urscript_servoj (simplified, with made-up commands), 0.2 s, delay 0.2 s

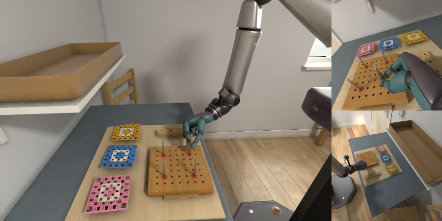R joints 42 62 4 113 112 55 -112, 493 -87 876, 28 74 -62, 94 -35 0, 0, tips 16 36 125, 17 51 125, 6 45 63, -10 43 56, -22 41 51. Torso joints 763. Base. Camera 591 362 1263, -3 -87 -49, -100 4 -1
servoj([0.7339, 1.0894, 0.0724, 1.9760, 1.9605, 0.9686, -1.9600])
rq_move(255)
set_thumb([0.016, 0.036, 0.125])
set_index([0.017, 0.051, 0.125])
set_middle([0.006, 0.045, 0.063])
set_ring([-0.010, 0.043, 0.056])
set_little([-0.022, 0.041, 0.051])
set_torso([0.763])
set_base([0.000, 0.000, 0.0000])

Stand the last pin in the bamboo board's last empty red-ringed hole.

servoj([0.7353, 1.1072, 0.0703, 1.9619, 1.9592, 0.9712, -1.9629])
set_thumb([0.018, 0.046, 0.121])
set_index([0.018, 0.046, 0.123])
set_little([-0.021, 0.040, 0.052])
set_base([0.000, 0.000, -0.0001])
